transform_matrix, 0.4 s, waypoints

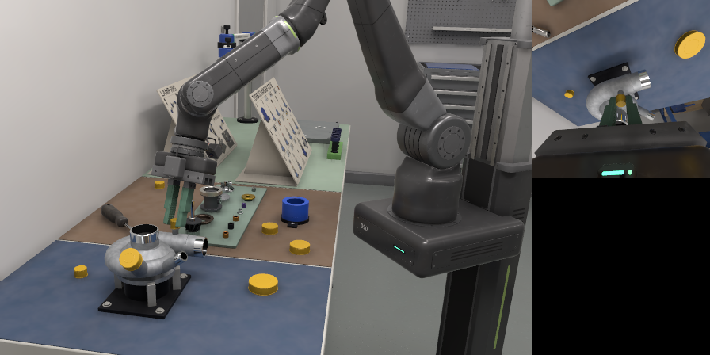R 641 -26 125, 28 24 -93, -64 77 0, 16. Camera 890 879 507, -41 -86 -30, -90 43 2
matrix: -0.712 -0.642 0.283 0.641 -0.596 0.766 0.241 -0.026 -0.372 0.002 -0.928 0.125; gripper: 0.016

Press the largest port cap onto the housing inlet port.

matrix: -0.713 -0.641 0.284 0.640 -0.595 0.768 0.240 -0.027 -0.372 0.002 -0.928 0.128; gripper: 0.033
